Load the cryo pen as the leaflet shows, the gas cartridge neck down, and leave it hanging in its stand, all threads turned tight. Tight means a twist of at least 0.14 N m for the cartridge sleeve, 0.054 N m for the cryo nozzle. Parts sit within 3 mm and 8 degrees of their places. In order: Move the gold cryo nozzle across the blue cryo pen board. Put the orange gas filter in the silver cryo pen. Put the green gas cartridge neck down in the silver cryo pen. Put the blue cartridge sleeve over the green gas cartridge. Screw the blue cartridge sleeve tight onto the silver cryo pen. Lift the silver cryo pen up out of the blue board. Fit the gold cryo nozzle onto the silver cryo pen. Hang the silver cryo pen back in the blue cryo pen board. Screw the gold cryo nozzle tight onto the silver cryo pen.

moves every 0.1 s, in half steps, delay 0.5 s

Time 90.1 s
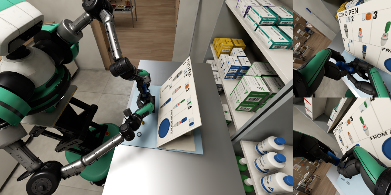C550 R491633369481507598598500519009t515530624i516564626m506544572r491540563l479539556e405638273 L493622369500600500428500430021t516471625i524435625m506436625r490457556l478458551e445546429

Rt502520494m500500497r499501498l500501498 L498502500498602498500
L500502500498592498500
L502502498498586500500
Ri502480493m500501498r500501499l500501499 L502502498498586500500e515576525
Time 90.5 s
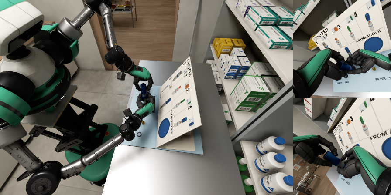C550 R491633369481507598598500519010t515529624i517564625m506544568r491540560l479540554e404638273 L493622369500600500400500506021t515472625i524435625m506436625r490457556l478458551e440550450

Re500500500 L502500498498586500500e525596511
L502502502498594502500e533598490
R500500502r500502499 L502502502498606502500
L500500498498614502500
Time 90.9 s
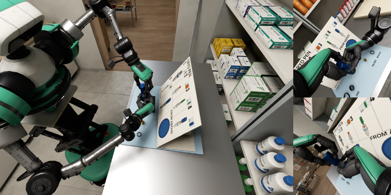C550 R491633369481507598598500519010t515529624i517563625m506544565r490541557l479541552e405638273 L493622369501600501429500570021t515472625i524435625m506436625r490457556l478458551e438560461

L500500496498614502500
L500500496498614502500
L500502498500616502500e539502389
L498502498500616502500
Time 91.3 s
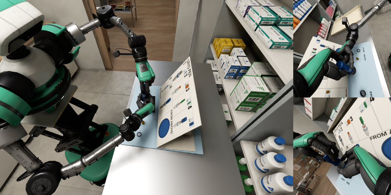C550 R491633369481507598598500519010t515529624i516564625m506545563r490541557l478542551e404638273 L493623370500600501487499599021t515472625i524435625m506436625r490457556l478458551e445577460

L498500498500614502500e522488381
L498500498502600502500
L498500498502580500500e504466421
L498500498502554500500e497458448
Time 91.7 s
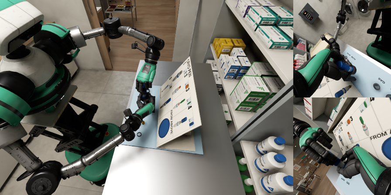C550 R491633369481507598598500519010t516529624i516564625m506545563r490543556l478542551e405638273 L493623369501600500563500577021t515472625i524435625m506436625r490457556l478458551e454581441

L500500500502530500500e496468466
L500500500502514502500
hold
hold
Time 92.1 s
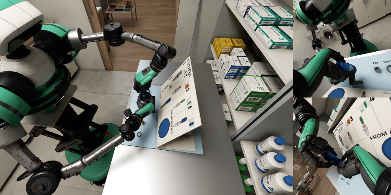C550 R491633369481507598598500519010t516529624i516564625m506545563r490543556l478542551e405638273 L493623369500600499599500513021t515472625i524435625m506436625r490457556l478458551e456578421

L500500500500498500500t500487496i498507498m501506498
L500500500500496500500t500497500i500502500m500501500
Lt500501500i500499500m500499500
L500500500500494500500t500501500i500499500m499499500
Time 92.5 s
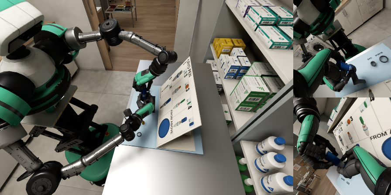C550 R491633369481507598598500519010t516529624i516564625m506545563r490543556l478542551e405638273 L493623369500600500600500492021t515472625i524435625m506436625r490457556l478458551e456574416

L500502500500478500500t500501500i500498500m500498500e498492516
L500500500500456500500t500502500i500498500m500498500
L500500500500426500500t500507500i500493500m500493500r500501502l500501501
L498500502500402500500t500506499i500493500r500503503l501503503e490494598
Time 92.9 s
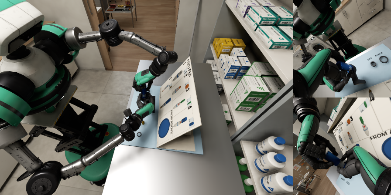C550 R491633369481507598598500519010t516529624i516564625m506545563r490543556l478542551e405638273 L493623369500600500600500494023t515473625i524435625m506435626r490457556l478458551e456574417

L498500502500390500500t500504499r500502506l500501504
L498498502498386500500i499500500m501499499r500501504l500501503e468484618
L498496500498384498500l501501506
L498498500498386498500m501500500r500499504e450468598
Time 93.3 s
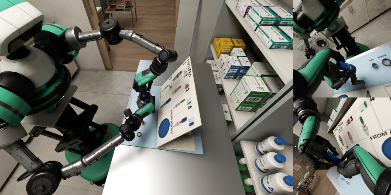C550 R491633369481507598598500519010t516529624i516564625m506545563r490543556l478542551e405638273 L493623369500600501599500516027t515475625i524432625m506433626r490457556l478458551e456573424

Rt503520493i502480493 L496502500498386500500
L498500500498388500500e448446558
L498498500498400498500r500500502
L498498500500412498500e458414498
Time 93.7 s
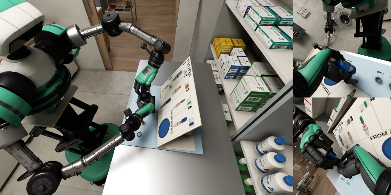C550 R491633369481507598598500519010t516529624i516564625m506545563r490543556l478542551e405638273 L493623369500600501557499582038t515480624i524426625m506427625r490460561l478460555e450570447

L496500498500420500500r500501501
L498500498500424500500e459384432
L500500500502428502500
L500498502502430502500e468422421
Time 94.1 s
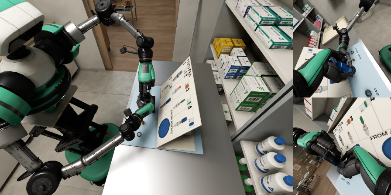C550 R491633369481507598598500519010t516529624i515564625m506545563r490543556l478542551e405638273 L493623369500600500480500598037t515480624i523427625m507427625r490459565l479461559e440559459

L500500502502424500500e484460443
L500502502500418500500e504488459
L502500500500412498500e523508467
L502500498502402498500e543530467
